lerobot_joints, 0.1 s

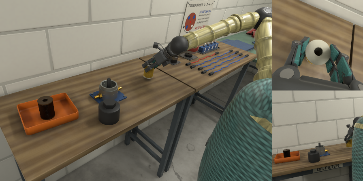R joints 142 55 44 133 68 60 83, 678 -241 936, 65 -2 -76, -3 -100 0, 54. Torso joints 461. Camera 123 616 1428, 49 -67 -55, -76 -64 11
{"j1.pos": 142.4, "j2.pos": 54.6, "j3.pos": 43.6, "j4.pos": 132.8, "j5.pos": 67.8, "j6.pos": 60.1, "j7.pos": 83.2, "grip.pos": 48, "t1.pos": 460.8}

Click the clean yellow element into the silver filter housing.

{"j1.pos": 145.2, "j2.pos": 54.0, "j3.pos": 44.9, "j4.pos": 131.6, "j5.pos": 72.6, "j6.pos": 60.9, "j7.pos": 80.5, "grip.pos": 38, "t1.pos": 460.9}
